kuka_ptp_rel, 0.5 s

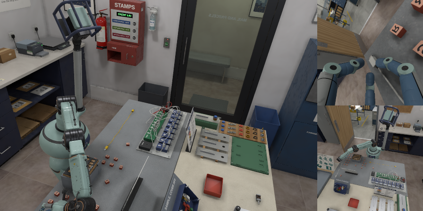R joints 49 79 37 -45 99 -49, 224 -564 918, -86 -12 -50, 50 6 -87, 26, tips 0 -21 146, 18 11 146, -18 11 146. Torso joints 315. Base. Camera 882 -1101 2023, -21 82 -53, 95 29 8

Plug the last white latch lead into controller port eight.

PTP_REL {A1 1.30, A2 1.49, A3 0.27, A4 0.10, A5 -1.37, A6 0.94}
GRIP(6.5)
SET_thumb({thumb_x 0.0, thumb_y 10.0, thumb_z -4.0})
SET_index({index_x -13.8, index_y -7.6, index_z -6.0})
SET_middle({middle_x 13.2, middle_y -7.8, middle_z -6.1})
